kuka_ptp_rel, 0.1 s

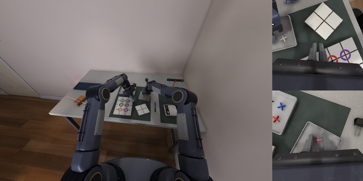R joints -6 67 11 55 -37 36 7, 734 -49 823, 47 18 -86, 37 -93 0, 25. L joints -7 66 -2 45 10 83 66, 604 54 859, -25 -43 -87, -87 50 1, 6. Torso joints 462. Camera 58 5 1482, 73 4 -68, 5 -100 0

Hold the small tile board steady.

R: PTP_REL {A1 -0.45, A2 -1.77, A3 -0.37, A4 2.26, A5 -0.05, A6 -0.32, A7 0.93}
R: GRIP(21.7)
L: PTP_REL {A1 -0.01, A2 -0.04, A3 0.00, A4 0.05, A5 0.00, A6 -0.02, A7 0.00}
L: GRIP(8.0)
